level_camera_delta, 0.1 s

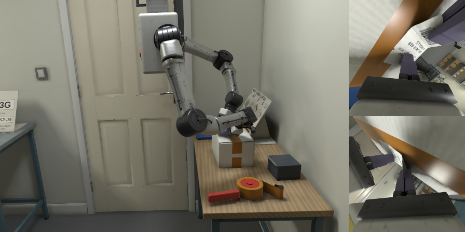R 244 511 1426, -48 62 62, 2 71 -70, 0. L 240 525 1506, -40 87 -29, -70 -50 -50, 0. Base. Camera 680, -1 28 96, 100 4 0

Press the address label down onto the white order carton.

R500500500500500500499 L500504500500500500500
